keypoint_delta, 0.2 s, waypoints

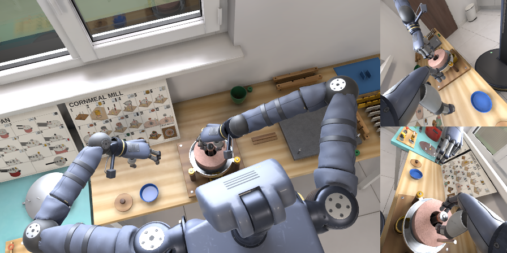R -22 1125 516, 1 100 0, -96 1 27, 35, tips 15 21 124, 24 71 125, 6 71 126, -10 40 66, -21 39 60. L -267 1095 448, 0 100 0, -98 0 -21, 70, tips 15 -4 125, 23 -90 126, 7 -89 126, -10 -40 66, -21 -39 60. Base. Camera 1307, -8 88 48, 100 9 0

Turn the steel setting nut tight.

R500498503483501512512500488t500510501i500495500m500494499r500500500l501500499 L499500500499500500499500500t500500500i500500500m500500500r500500500l500500500 B500500500
